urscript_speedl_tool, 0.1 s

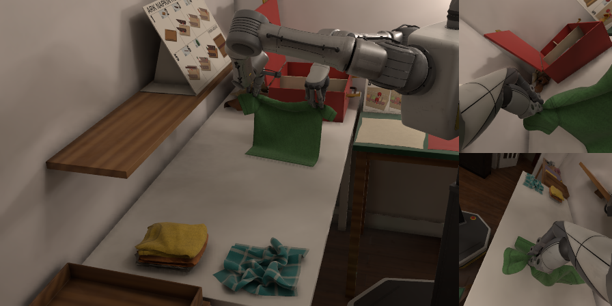R 300 703 1772, 7 99 10, -58 12 -80, 0, tips 17 41 134, 26 54 136, 6 55 135, -11 52 131. L 72 678 1860, -13 95 28, -16 26 -95, 0, tips 17 -43 135, 26 -55 136, 9 -55 136, -11 -51 131. Base. Camera 888, -2 45 89, 100 4 0

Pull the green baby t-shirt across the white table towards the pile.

speedl(in_tool([0.041, 0.082, -0.116, 0.11, -0.02, -0.18]), a=5) # right
rq_move(255) # right
set_thumb([0.000, 0.000, 0.000]) # right
set_index([0.000, 0.000, 0.000]) # right
set_middle([0.000, 0.000, 0.000]) # right
set_ring([0.000, 0.000, 0.000]) # right
speedl(in_tool([-0.030, 0.085, -0.131, 0.10, -0.01, -0.02]), a=5) # left
rq_move(255) # left
set_thumb([0.000, 0.000, 0.000]) # left
set_index([0.000, 0.000, 0.000]) # left
set_middle([0.000, 0.000, 0.000]) # left
set_ring([0.000, 0.000, 0.000]) # left
set_base([0.000, 0.000, 0.00])
